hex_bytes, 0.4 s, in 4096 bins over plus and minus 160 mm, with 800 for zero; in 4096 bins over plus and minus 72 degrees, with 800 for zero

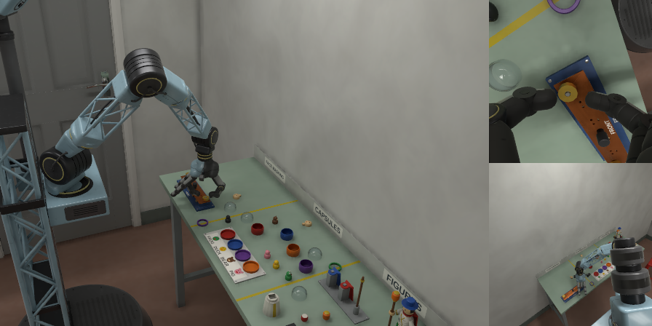R -141 1084 1715, -2 100 0, -99 -2 12, 35, tips 0 -29 158, 30 125 157, 0 29 160, -30 124 157. Base. Camera 1138, 1 47 88, 100 -2 0

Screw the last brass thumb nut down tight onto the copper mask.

8018067D48038024D7C418007F4800800800800800800800800800800800800800
